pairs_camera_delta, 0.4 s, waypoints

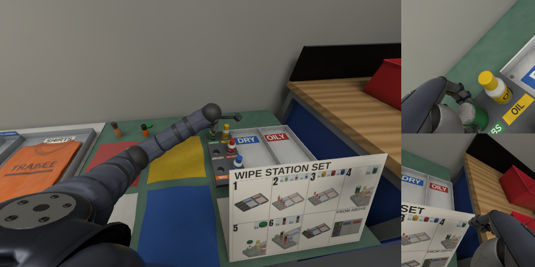R 403 91 241, 0 72 69, 41 -63 66, 96, tips 15 -12 123, 21 106 124, 4 106 125, -13 107 122, -28 104 102. L 62 -3 726, 0 72 69, -8 69 -72, 33, tips 15 -23 125, 24 -71 125, 7 -71 125, -10 -43 56, -22 -42 51. Base. Head 24 44. Camera 565, 0 -72 -69

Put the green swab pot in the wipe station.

R: position x=+0 y=+0 z=+0 | L: position x=-1 y=+5 z=+5 grip=-15 thumb thumb_x=+1 thumb_y=-16 thumb_z=-4 index index_x=-1 index_y=+8 index_z=-2 middle middle_x=+0 middle_y=+8 middle_z=-2 ring ring_x=+0 ring_y=+0 ring_z=+0 little little_x=+1 little_y=+1 little_z=+0 | base forward=+0 left=+0 turn_left=+0.0 | head pan=-0.1 tilt=+0.0
